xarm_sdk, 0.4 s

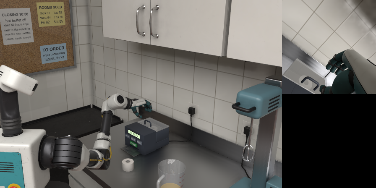R 656 -419 217, 32 -41 -86, 61 -60 51, 40, tips 15 19 125, 21 74 125, 4 75 125, -12 75 122, -27 77 109. Camera -867 -512 840, 95 7 -32, 7 -100 0
arm.set_servo_cartesian([655.5, -418.8, 216.8, 149.1, 3.3, 43.5])
arm.set_gripper_position(357)
arm.move_thumb(14.8, 19.1, 124.6)
arm.move_index(21.0, 74.3, 125.3)
arm.move_middle(4.0, 74.5, 125.1)
arm.move_ring(-12.4, 74.8, 121.8)
arm.move_little(-27.3, 76.9, 109.4)

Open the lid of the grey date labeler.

arm.set_servo_cartesian([659.6, -418.0, 212.9, 150.2, 0.1, 44.8])
arm.set_gripper_position(356)
arm.move_thumb(14.9, 18.9, 124.7)
arm.move_index(21.0, 74.7, 125.4)
arm.move_middle(4.0, 73.7, 125.0)
arm.move_ring(-12.5, 74.7, 121.7)
arm.move_little(-27.3, 76.8, 109.4)
